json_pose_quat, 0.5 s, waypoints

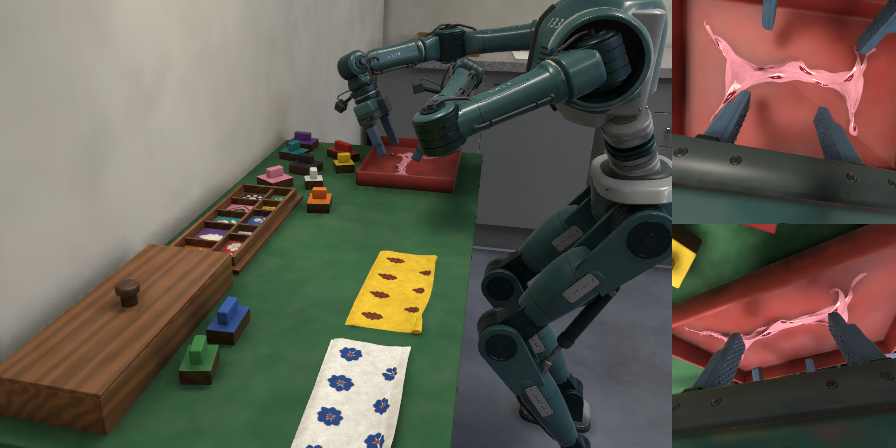R 471 -4 53, -44 6 -90, -12 -99 0, 92. L 383 27 55, 44 -6 -90, -13 -99 0, 71. Base. Camera 218 1477 490, 23 -89 -40, -97 -25 0
{"right": {"position": [0.471, -0.004, 0.053], "rotation": [0.016, -0.972, 0.059, 0.226], "gripper": 0.092}, "left": {"position": [0.383, 0.027, 0.055], "rotation": [0.015, 0.971, -0.064, 0.228], "gripper": 0.071}, "base": [0.000, 0.000, 0.000]}

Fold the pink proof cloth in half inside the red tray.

{"right": {"position": [0.469, 0.006, 0.046], "rotation": [0.003, -0.969, -0.005, 0.248], "gripper": 0.095}, "left": {"position": [0.387, 0.012, 0.048], "rotation": [-0.002, 0.965, 0.004, 0.263], "gripper": 0.068}}
